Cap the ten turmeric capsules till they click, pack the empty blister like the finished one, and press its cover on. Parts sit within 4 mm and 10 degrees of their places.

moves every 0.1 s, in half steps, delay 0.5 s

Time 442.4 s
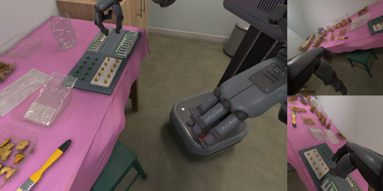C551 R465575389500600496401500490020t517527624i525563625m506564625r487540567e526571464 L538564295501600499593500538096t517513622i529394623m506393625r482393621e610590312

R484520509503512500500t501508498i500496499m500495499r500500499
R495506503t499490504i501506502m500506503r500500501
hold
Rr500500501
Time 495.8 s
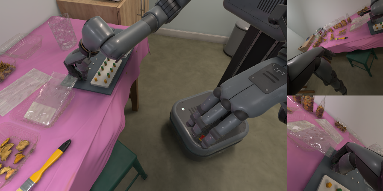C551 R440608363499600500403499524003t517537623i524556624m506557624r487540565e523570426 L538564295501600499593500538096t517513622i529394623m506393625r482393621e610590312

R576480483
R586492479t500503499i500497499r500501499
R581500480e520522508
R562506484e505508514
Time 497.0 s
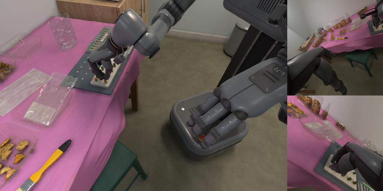C551 R464601358499600500403499524002t517538623i524556625m506557625r487541562e528576431 L538564295501600499593500538096t517513622i529394623m506393625r482393621e610590312

R500506500
R500512500499500498500
R500512500
R500510500t500502499i500498499
R500508500t500501500i500499500m500499500
R501506502t500499500i500501500m500501500
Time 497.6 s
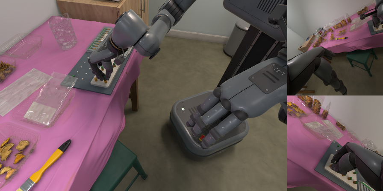C551 R464601358499600500403499524002t517538623i524556625m506557625r487541562e528576431 L538564294501600499593500538096t517513622i529394623m506393625r482393621e610590312

Rt500499500i500502500m500502500
R500500500t500498500i500502500m500503500
R500498500t500498500i500503500m500503500
R500496500t500496500i500505500m500504500
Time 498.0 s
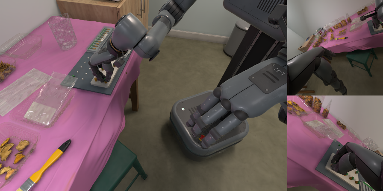C551 R464604358500600500403500524002t517537623i524556625m506557625r487541562e529577431 L538564295501600499593500538096t517513622i529394623m506393625r482393621e610590312

R500486500m500502500r500499502
R498478501r500499503
R491478501r500499503
R477482506r500500502
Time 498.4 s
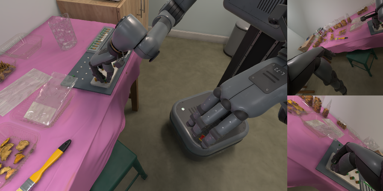C551 R464604358500600500403500524007t516535624i524558625m506560625r487541562e529577431 L538564295501600499593500538096t517513622i529394623m506393625r482393621e610590312

R450488513
R425494518r500500501
R413498522
R410500521
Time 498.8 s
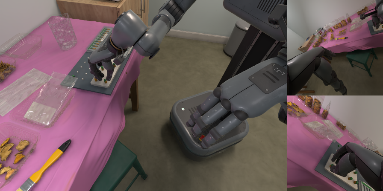C551 R463600358500600499403500524013t516532624i525562625m506562625r487540565e528576430 L538564295501600499593500538096t517513622i529394623m506393625r482393621e610590312

R414502521e468462493
R421506519500500503500
R438516516
R461526510
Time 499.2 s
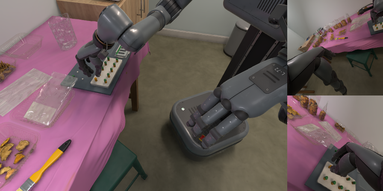C551 R449599361500600500403500524013t516532624i525562625m506562625r487540566e523571429 L538564295501600499593500538096t517513622i529394623m506393625r482393621e610590312

R482524503
R494514499
hold
hold
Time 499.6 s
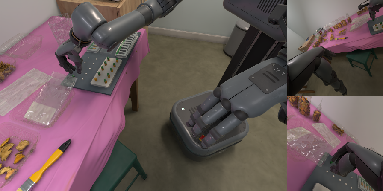C551 R432600366500600500403500524013t516532624i525562625m506562625r487540566e517563427 L538564295501600499593500538096t517513622i529394623m506393625r482393621e610590312

hold
R501510502
R501518502
R500520500
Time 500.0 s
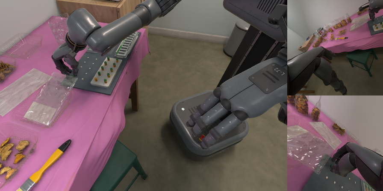C551 R430604366499600500403499524013t516532624i525562625m506562625r487540566e517563426 L538564294501600499593500538096t517513622i529394623m506393625r482393621e610590312

R500514500
R500508500
hold
Ri500499500
Rt500503500i500495500m500497500
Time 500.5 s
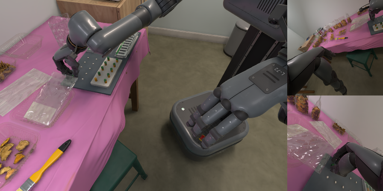C551 R430606366499600500403499524013t516532624i525562625m506562625r487540566e518563426 L538564295501600499593500538096t517513622i529394623m506393625r482393621e610590312

Rt500505500i499493500m500494500
Ri499493499
Rt500505500i499492499m500494500
R500498500m500494499
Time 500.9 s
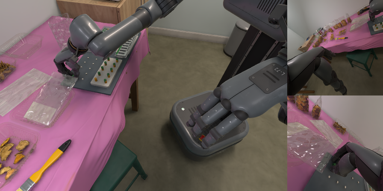C551 R430608366499600500403499524013t516532624i525562625m506562625r487540566e518564426 L538564295501600499593500538096t517513622i529394623m506393625r482393621e610590312

R500490500t501503499i500498500m500498499r500500499
R503480500r500500498
R510468498i500500499r500500497
R524464496
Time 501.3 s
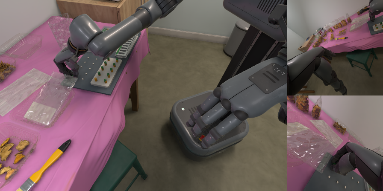C551 R430608366499600500403499524003t516536624i524555625m506556625r487540566e518564426 L538564295501600499593500538096t517513622i529394623m506393625r482393621e610590312

R550470487
R575480482
R587490478t500503499r500501499e523532516
R581500480
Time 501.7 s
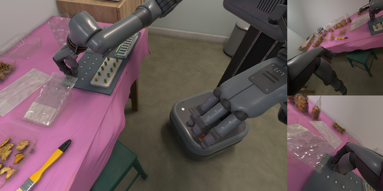C551 R431604366499600500403499524002t517536624i524554625m506555625r487540565e518564426 L538565295501600499593500538096t517513622i529394623m506393625r482393621e610590312

R560506485
R539508490
R518508495
hold
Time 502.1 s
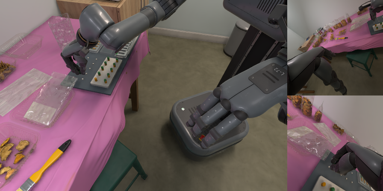C551 R445599362499600499403499524002t517537624i524555625m506556625r487540563e521569430 L538564294501600499593500538096t517513622i529394623m506393625r482393621e610590312

R500504500
hold
R500500500
hold
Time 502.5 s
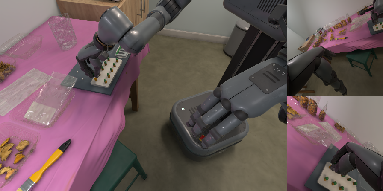C551 R454600360499600500403499524002t517537623i524555625m506556625r487541563e525573431 L538564294501600499593500538096t517513622i529394623m506393625r482393621e610590312

R500500500
R500506500
R500510500
R500512500
R500512500t499502499i500499500m500499499
R500508500t500501500m500499500
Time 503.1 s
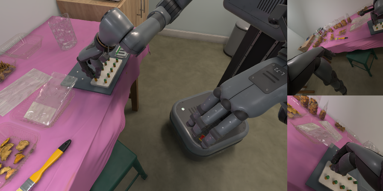C551 R454601360499600500403499524002t517537623i524555625m506556625r487541563e525573430 L538564295501600499593500538096t517513622i529394623m506393625r482393621e610590312

R500506500t500499500i500501500m500501500
R500502500m500501500
R500498500t500498500i500503500m500502500
R500496500t500497500i500503500m500503500
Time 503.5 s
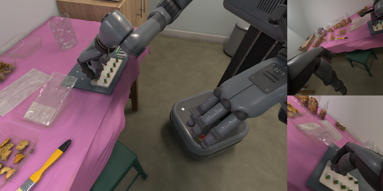C551 R454603360499600500403499524002t517537623i524555625m506556625r487541563e525574430 L538564295501600499593500538096t517513622i529394623m506393625r482393621e610590312

R500494500t500496500i500504500m500504500
R500486500t500498500i500505500m500504500r500500502
R501478502499500498500r500499503
R501482502500500493500i500502500
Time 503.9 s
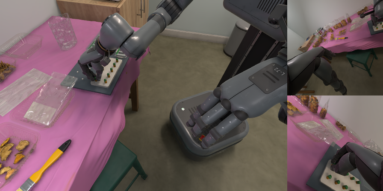C551 R454604360499600500403499524004t516535624i524556625m506557625r487541563e525574431 L538564295501600499593500538096t517513622i529394623m506393625r482393621e610590312

R501490502498500487500t500504500i500496500m500496500r500499503
R498494501494500477500t500506500i499494500m500494500
R494496502494500470500r500500501
R492496503493498469500t500505500i499494500m500494500
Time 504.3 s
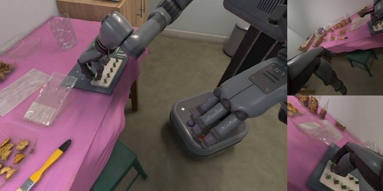C551 R454602360499600500403499524012t516532624i525561625m506561625r487541564e525573430 L538564294501600499593500538096t517513622i529394623m506393625r482393621e610590312

R494498502493500473500t500505500i499495500m500494500
R497500500496500483500
Rt501504499i500497499m500497499r500500499
Ri500497499m500498499r500501498
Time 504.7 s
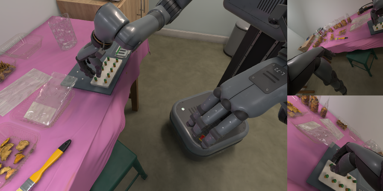C551 R454600360512599497404513524005t516536624i524557625m506557625r487540567e523570427 L538564294501600499593500538096t517513622i529394623m506393625r482393621e610590312

hold
Rt501504499i500497499r500500498
Rr500500498
Rr500500498
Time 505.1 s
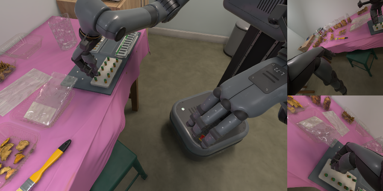C551 R454599360528596493407529522000t516540624i524553625m506552625r487540567e522568425 L538564295501600499593500538096t517513622i529394623m506393625r482393621e610590312

hold
hold
Rt500503499
hold
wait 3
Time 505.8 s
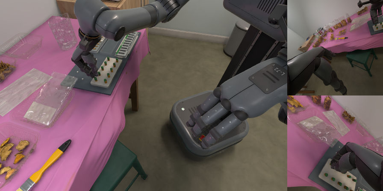C551 R454599360528596493407529523000t516541624i524552625m506551625r487541563e522568425 L538564295501600499593500538096t517513622i529394623m506393625r482393621e610590312

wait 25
R498506501t501504499
R500516503
R501528502
R503534500
R504528502i500497500m500498499r500500499
R501518502t501508498i500497499m500498499
Rr500500501
hold
Rt501508497
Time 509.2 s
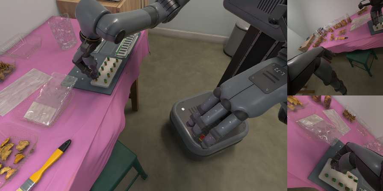C551 R454603360528596493407528522000t516541624i524551625m506551625r487541563e523569425 L538564295501600499593500538096t517513622i529394623m506393625r482393621e610590312

R504514502
R504494502
R507474500e493494505
R533472491t501505499i500496499m500498499
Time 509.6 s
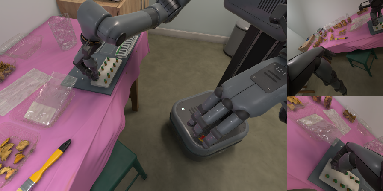C551 R454603360527596493407528522000t516540624i524550624m506550624r487541563e523569425 L538564295500600499593500538096t517513622i529394623m506393625r482393621e610590312

R558482486t501505499e511516512
R550504487t501506498i500496498e508514514
R521518495t501505498i500497498m500498499e502504513
R504530499i500496498e504504509
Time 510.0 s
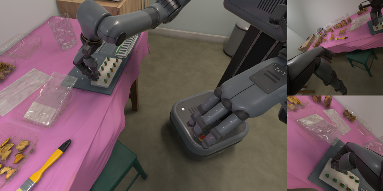C551 R454602361528596493407529523000t517543623i524551625m506550624r487541564e522569426 L538565294501600499593500538096t517513622i529394623m506393625r482393621e610590312

R503534500t502509497i499494498m500496498
R503524500t502510497i499493498m500495498r500500499
Rt501506498i500496499m500498499
R501520502
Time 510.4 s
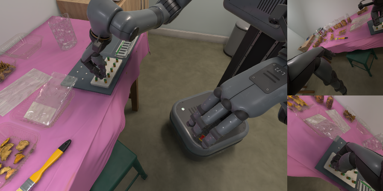C551 R463600358527596493407528523000t516543623i524552625m506550624r487541564e524571428 L538564294500600499593500538096t517513622i529394623m506393625r482393621e610590312

hold
R502516503r500500501
R502496503
R503476505
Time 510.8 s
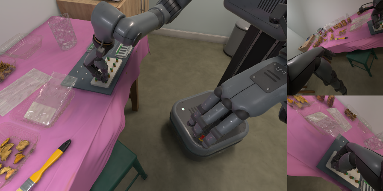C551 R463603358527596493407528522000t517543623i524551625m506549624r487541563e524572429 L539564295500600499593500538096t517513622i529394623m506393625r482393621e610589312

R506474525
R509484548
R508502543t501507498
R504516519t501508498i500495498m500497499r500500499
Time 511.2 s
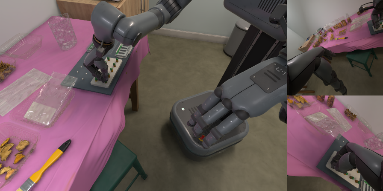C551 R463603358527596493407528522000t517542623i524551625m506550624r487541563e524572429 L538564295500600499593500538096t517513622i529394623m506393625r482393621e610590312

R502530503t501509497i500494497m500497498
R503534500t501508497i500495497m500497498
R504526502i500496498
R505524504t502507498i500497500m500498499
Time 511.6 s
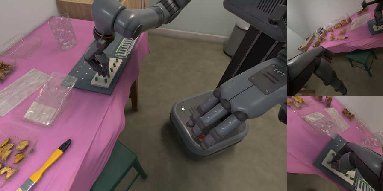C551 R465599365528596493407529523000t516542623i524552625m506550624r487541564e525574434 L538564294501600499593500538096t517513622i529394623m506393625r482393621e610590312

hold
Rt502507498r500500501
R504526502
R505530504
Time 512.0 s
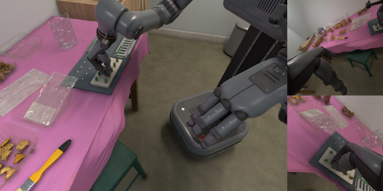C551 R465603366527596492407528522000t516542623i524550623m506549624r487541563e526575435 L538564294500600499593500538096t517513622i529394623m506393625r482393621e610589312

R505534504
hold
hold
R506538505
